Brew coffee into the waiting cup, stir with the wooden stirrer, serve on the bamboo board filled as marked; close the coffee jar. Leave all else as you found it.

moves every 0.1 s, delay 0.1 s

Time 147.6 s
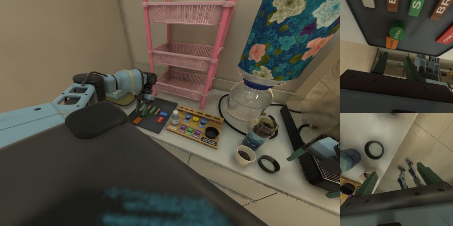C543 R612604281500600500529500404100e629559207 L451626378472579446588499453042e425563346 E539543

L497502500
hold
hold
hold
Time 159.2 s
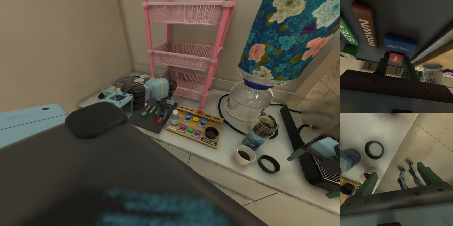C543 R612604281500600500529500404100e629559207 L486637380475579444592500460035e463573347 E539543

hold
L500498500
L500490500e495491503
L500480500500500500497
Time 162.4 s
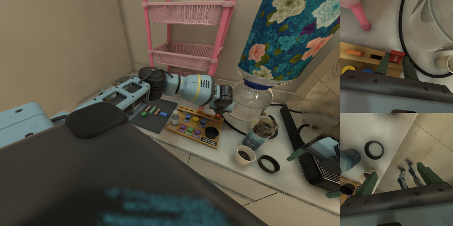C543 R612604281500600500529500404100e629559207 L575620376531583546590489458033e484556344 E539543

L500508500
L500508501
L499506501
L498503503
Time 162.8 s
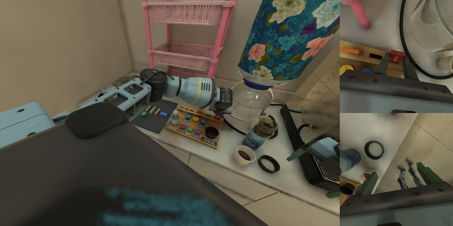C543 R612604281500600500529500404100e629559207 L575622377531583546590489459033e484558343 E539543

L498502504
L499501503
L499502501502499500500
L499504498508499499500
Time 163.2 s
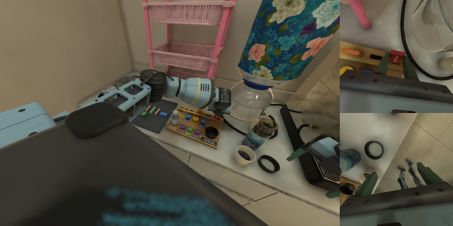C543 R612604281500600500529500404100e629559208 L575623377531583547591489459033e484558344 E539543

L500505494514500498500
L500505494516500498500e503501499
L500506494516500498500e505503497
L500507495514500498500e505507497
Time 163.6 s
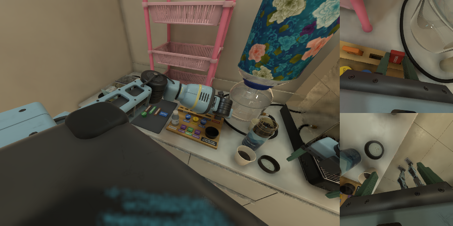C543 R612604281500600500529500404100e629559207 L574625375532571562591495458034e485559343 E539543

L501507496511500498500
L501508497506500499500
L500506499
L499504500
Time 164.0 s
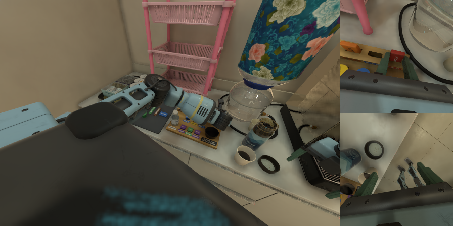C543 R612604281500600500529500404100e629559207 L574628374534562571591499458033e487563342 E539543

hold
hold
hold
L500500500500500500508
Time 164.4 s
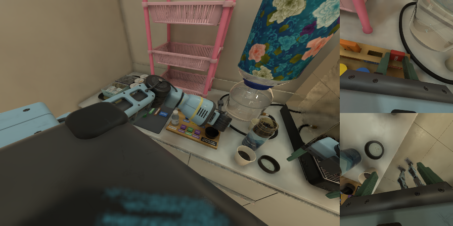C543 R612604281500600500529500404100e629559207 L574629374534562571591499458033e487563342 E539543

hold
hold
hold
L500492500
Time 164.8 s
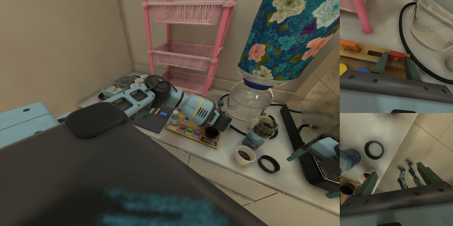C543 R612604281500600500529500404100e629559207 L574629374534562571591499458041e487563342 E539543

L500478500
L495472502497498499500e491481506
L487477503493495497500e484482508
L476487506487491495500e475489511
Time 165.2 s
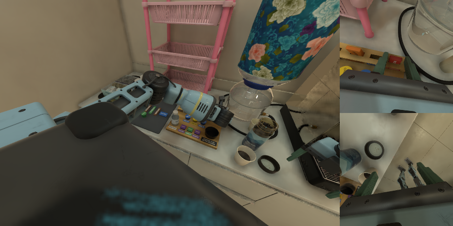C543 R612604281500600500529500404100e629559207 L573620374533563570591497460041e482556344 E539543

L465497508481487493500e465496513
L459504509478485492500e459500512
L459505509477485492500e458501510
L459505508477485492500e458502507
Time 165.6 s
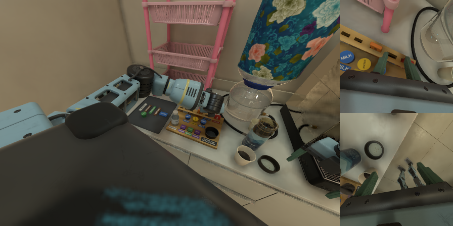C543 R612604281500600500529500404100e629559207 L557619377529578555596478482041e465555350 E539543

L458506507477484492500e457503505
L458504508477484492500e457503502
L457507508477485492500e458504500
L458506509477485492506
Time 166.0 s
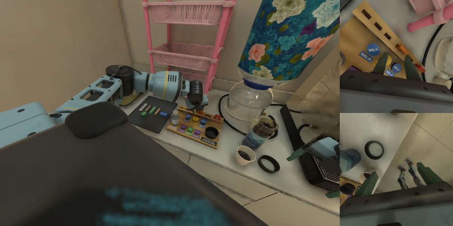C543 R612604281500600500529500404100e629559207 L536621382530591529591464519041e446557351 E539543

L459506508477485492500
L461505507477484492500
L464505506477484492500
L465506506477485492500
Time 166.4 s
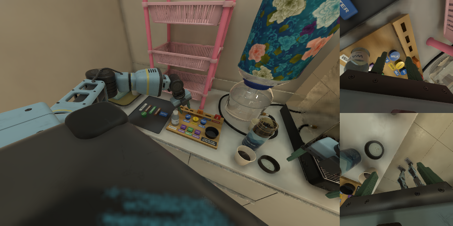C543 R612604281500600500529500404100e629559207 L519623385538592504578466553047e431560349 E539543

L464506506477485492500
L463505507477484492500
L463505507477484492500
L464505507478485492500
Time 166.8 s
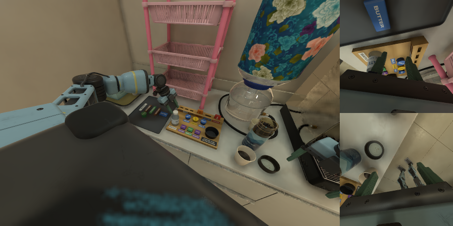C543 R612604281500600500529500404100e629559207 L505625388549586485561478576047e421564345 E539543

L465505508479486492500
L470504507482488493500
L479502505487491495500
L489501503492495497500
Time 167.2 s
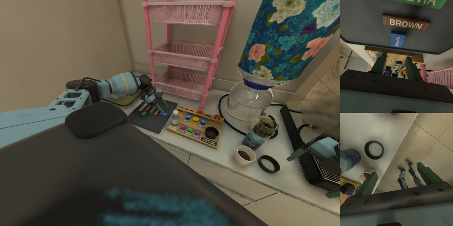C543 R612604281500600500529500404100e629559207 L490627392563572472542498591047e417567343 E539543

L496501501497498499500
hold
hold
hold
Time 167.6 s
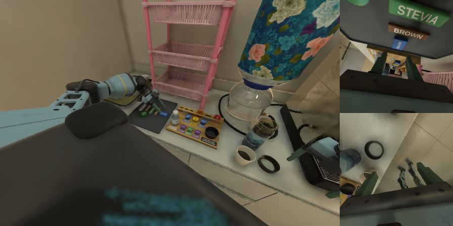C543 R612604281500600500529500404100e629559207 L488627392565571472540500592047e417567343 E539543

L499510501e504500502
L498521502
L499523501
L500520500
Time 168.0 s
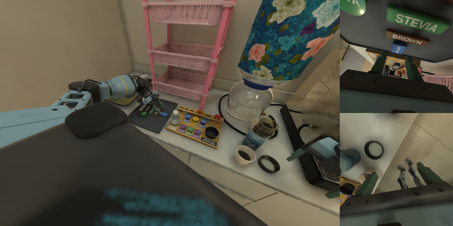C543 R612604281500600500529500404100e629559207 L488634392565571471540500592047e420570343 E539543

L500512500
L500503500500500500497
hold
L500500500500500500497
